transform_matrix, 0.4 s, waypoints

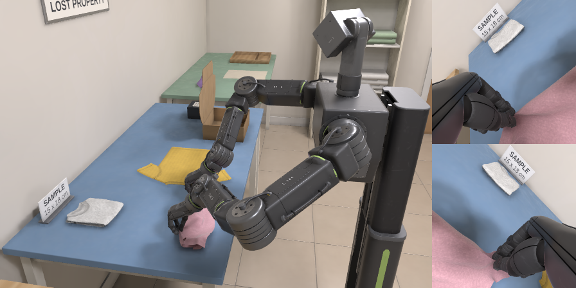R 543 -56 55, 5 0 -100, 100 -1 5, 0, tips 12 35 105, 18 41 105, 2 42 106, -10 38 102, -23 40 92. L 545 139 55, 5 0 -100, -100 2 -5, 0, tips 13 -32 106, 18 -43 106, 3 -41 106, -11 -39 102, -23 -40 92. Base. Camera 247 1091 821, 16 -89 -42, -98 -17 -1
right matrix: 0.015 0.999 0.049 0.543 1.000 -0.015 -0.003 -0.056 -0.003 0.049 -0.999 0.055; gripper: 0.000; thumb: 0.012 0.035 0.105; index: 0.018 0.041 0.105; middle: 0.002 0.042 0.106; ring: -0.010 0.038 0.102; little: -0.023 0.040 0.092
left matrix: -0.016 -0.998 0.054 0.545 -1.000 0.015 -0.001 0.139 0.000 -0.054 -0.999 0.055; gripper: 0.000; thumb: 0.013 -0.032 0.106; index: 0.018 -0.043 0.106; middle: 0.003 -0.041 0.106; ring: -0.011 -0.039 0.102; little: -0.023 -0.040 0.092
base: 0.000 0.000 0.000

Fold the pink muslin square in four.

right matrix: 0.015 1.000 0.007 0.577 1.000 -0.015 0.001 -0.056 0.001 0.007 -1.000 0.026; thumb: 0.018 0.072 0.082; index: 0.015 0.020 0.094; middle: 0.004 0.030 0.099
left matrix: -0.015 -1.000 0.013 0.579 -1.000 0.015 0.002 0.139 -0.002 -0.013 -1.000 0.027; thumb: 0.018 -0.074 0.082; index: 0.015 -0.020 0.094; middle: 0.005 -0.030 0.099; little: -0.023 -0.041 0.092
